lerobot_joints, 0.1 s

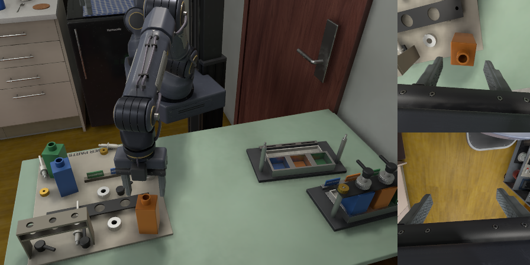R joints 20 -22 18 115 -13 86 -2, 251 -279 305, 0 0 -100, 0 100 0, 110. L joints 41 29 -17 65 -4 70 6, 358 642 154, 0 0 -100, -87 49 0, 70. Torso joints 532. Base. Camera 510 1196 775, -37 -69 -62, -88 47 1
{"right_j1.pos": 20.3, "right_j2.pos": -22.3, "right_j3.pos": 18.2, "right_j4.pos": 114.6, "right_j5.pos": -13.2, "right_j6.pos": 85.6, "right_j7.pos": -2.4, "right_grip.pos": 100, "left_j1.pos": 40.8, "left_j2.pos": 29.1, "left_j3.pos": -17.1, "left_j4.pos": 65.4, "left_j5.pos": -3.5, "left_j6.pos": 70.1, "left_j7.pos": 6.5, "left_grip.pos": 64, "t1.pos": 532.1, "forward.pos": 0.0, "left.pos": 0.0, "turn_left.pos": 0.0}

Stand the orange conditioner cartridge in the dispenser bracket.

{"right_j1.pos": 20.3, "right_j2.pos": -22.3, "right_j3.pos": 18.2, "right_j4.pos": 114.6, "right_j5.pos": -13.2, "right_j6.pos": 85.6, "right_j7.pos": -2.4, "right_grip.pos": 100, "left_j1.pos": 41.2, "left_j2.pos": 30.1, "left_j3.pos": -17.1, "left_j4.pos": 66.9, "left_j5.pos": -3.3, "left_j6.pos": 67.5, "left_j7.pos": 6.4, "left_grip.pos": 64, "t1.pos": 532.1, "forward.pos": 0.0, "left.pos": 0.0, "turn_left.pos": 0.0}
